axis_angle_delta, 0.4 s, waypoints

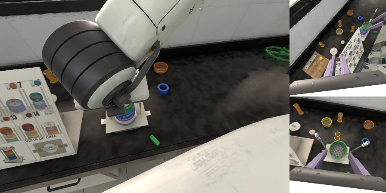R 369 -39 1052, 49 -8 -87, -17 -99 0, 89. L 506 367 1223, 27 -44 -86, -86 -51 0, 17. Base. Head -22 51. Camera 141 -28 1343, 59 -24 -78, -37 -93 0

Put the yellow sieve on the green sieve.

right position: 0.5 2.5 6.3; rotation: -0.10 -0.57 0.82 5.2; gripper: 10.5
left position: -4.1 -7.9 -1.9; rotation: 0.15 0.12 0.98 10.3; gripper: 1.2
base: 0.0 0.0 0.0
head: 0.1 0.0
